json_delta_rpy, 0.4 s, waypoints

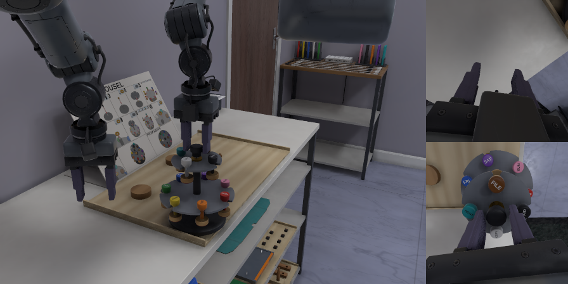R 291 -13 1039, 0 0 -100, -100 -2 0, 39. L 427 208 1002, 0 0 -100, -91 -41 0, 53. Base. Camera -47 820 1420, 31 -87 -38, -94 -34 0

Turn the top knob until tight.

{"right": {"position": {"x": 0.5, "y": 0.0, "z": -0.1}, "rotation": {"roll": -0.1, "pitch": 0.1, "yaw": 48.4}}, "left": {"position": {"x": -0.2, "y": 0.0, "z": -0.3}}, "base": {"forward": 0.1, "left": 0.0, "turn_left": 0.0}}
